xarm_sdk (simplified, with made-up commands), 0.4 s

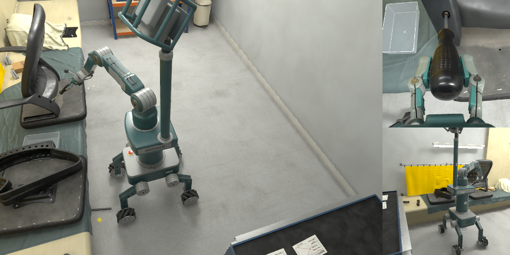R 459 -552 334, 80 -1 -60, -7 -99 -7, 31. Base. Camera 192 1013 1569, -28 -59 -75, -94 33 9
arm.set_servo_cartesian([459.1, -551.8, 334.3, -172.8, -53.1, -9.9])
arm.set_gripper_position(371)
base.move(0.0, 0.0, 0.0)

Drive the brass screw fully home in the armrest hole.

arm.set_servo_cartesian([460.1, -551.7, 332.2, -130.7, -24.3, -71.2])
arm.set_gripper_position(0)
base.move(0.0, -0.1, 0.0)
